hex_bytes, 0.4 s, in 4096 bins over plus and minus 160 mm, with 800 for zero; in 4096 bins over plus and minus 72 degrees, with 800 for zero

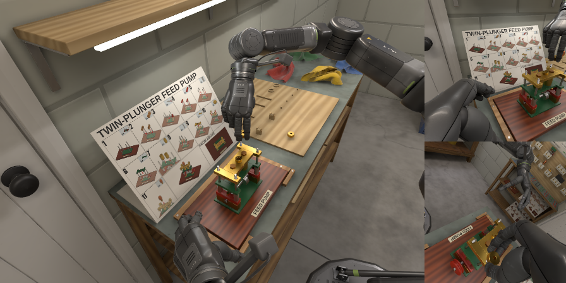R 54 421 515, 0 100 0, -26 0 -97, 17, tips 15 31 124, 24 61 126, 6 64 125, -10 43 56, -22 42 51. L -27 458 242, 29 79 54, 73 18 -66, 96, tips 15 12 123, 21 -106 124, 4 -106 125, -13 -107 122, -28 -104 102. Base. Camera 610, -5 65 75, 100 8 0

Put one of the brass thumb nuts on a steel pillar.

64CBB378F80580E62BFBE8008008008008008008008008008008008008008008007FB8067FB800800800000800800800800800800800800800800800800800800800800800800
